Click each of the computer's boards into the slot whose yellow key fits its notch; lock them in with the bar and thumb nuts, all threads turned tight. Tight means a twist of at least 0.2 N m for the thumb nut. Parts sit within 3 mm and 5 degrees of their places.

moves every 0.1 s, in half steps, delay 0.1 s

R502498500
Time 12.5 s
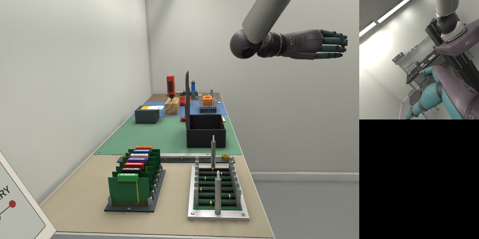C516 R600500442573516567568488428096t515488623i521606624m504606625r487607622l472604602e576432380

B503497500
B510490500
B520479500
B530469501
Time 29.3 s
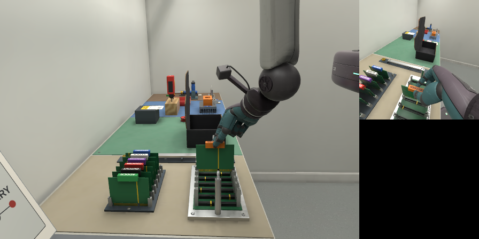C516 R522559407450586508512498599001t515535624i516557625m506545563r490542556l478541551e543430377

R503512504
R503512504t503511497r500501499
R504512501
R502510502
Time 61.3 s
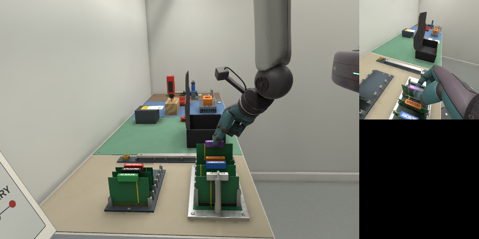C516 R523562415451587503510502600001t515536624i516558625m506545563r490543556l478541551e541431383

hold
hold
hold
R502506502t502514495i502487495
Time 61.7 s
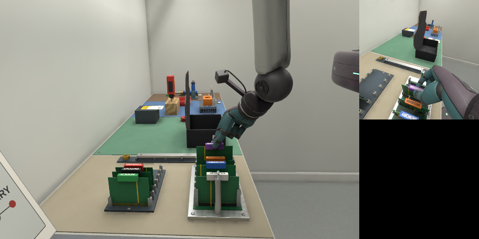C516 R523563415451587503510502600001t515536624i516558625m506545563r490543556l478541551e541432383

R502514502t503524490i504477490m500500501r500500501
R502520502t505531485i506470485
R502522502i506470484m501500500
R502524502t504531485m500500499
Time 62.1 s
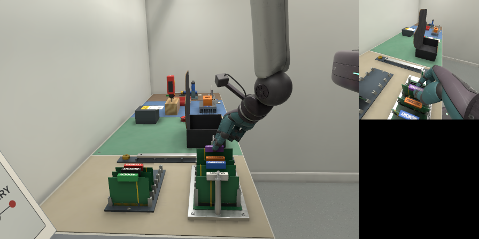C516 R523566415451587503510502600000t516537624i516558625m506545564r490543557l478541551e539435383

R502524502i506469484r500500499
R502522502
R502522502
R502522502
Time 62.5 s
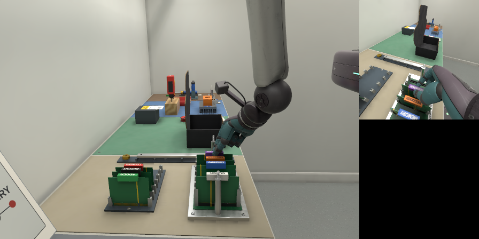C516 R523570415450587503510502600000t516537624i516557625m506545563r490543556l478541551e536440383

R502524502
R502528502
R500530502
R500530502
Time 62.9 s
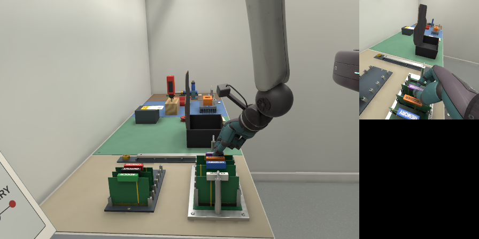C516 R523571415449586503510502600000t518537624i517557625m506545563r490543556l478541551e535442383

hold
hold
R498526500
hold
R498522500t500525489i503477489
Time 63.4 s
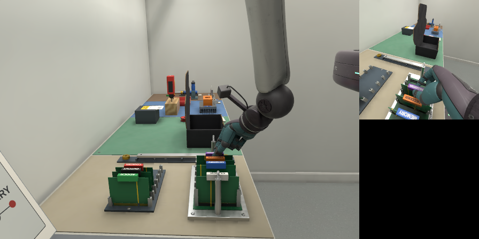C516 R524572415449586503509502600000t518536624i517556625m506545563r490543556l478541551e535442383

R498510500t500509497i501492497
R498496500t500499500i500501500
R498494500t500497500i499503500
R498492500i499503500
R500482502
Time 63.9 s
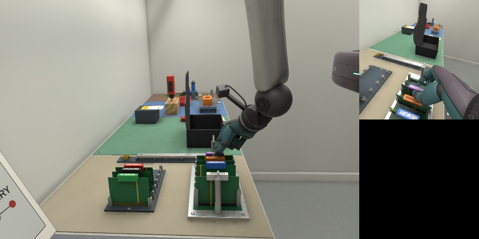C516 R523571415451587503510502600003t517534624i517559625m506545563r490543556l478541551e536441383

R500466500t501498500
R494446499i500499500
R479436496t499499500i500501500m500498503r500499504l500500502
R445444491502498502500t498499500i499501500m500498505l500499503
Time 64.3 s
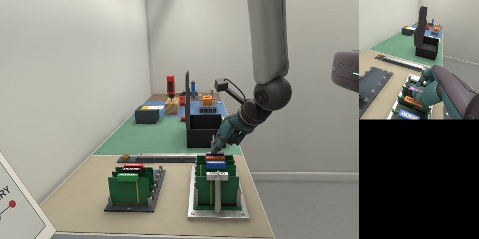C516 R521564415451587503510502600005t518532624i517560625m506544564r490543557l478541551e540432383

R413464485i499502500m500499507r500498507l501498506
R390484479t498499500
R379494477r499500503l500500503
R379500477t499500501m500500502r500500502l500500502
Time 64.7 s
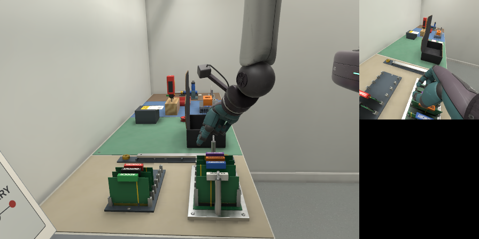C516 R507559412450587503509501600006t516531624i516562625m506543570r490541563l479539557e543429382

R379500477502498500500m500500502r500500502l500500502
R382500479m500500502
R382502479m500500502r500499501
R388510480
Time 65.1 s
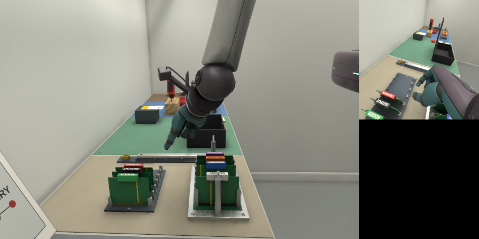C516 R483559408451587504508500600006t515531625i516562625m506543573r490541566l478539559e540434383

R398522482500498502500m500501502
R430532487
R462536495
R487526498
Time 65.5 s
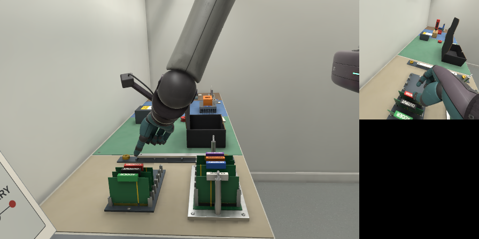C516 R469564405450587504507500600007t515531625i516562625m506544574r490540566l478539559e535443384

hold
hold
hold
hold
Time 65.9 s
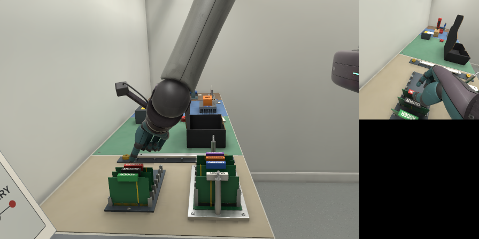C516 R468566405450587504507500600007t515531625i516562625m506544574r490540566l478539559e534445383

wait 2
R504510497
R502522491
R502530491
R503528495
R504520499
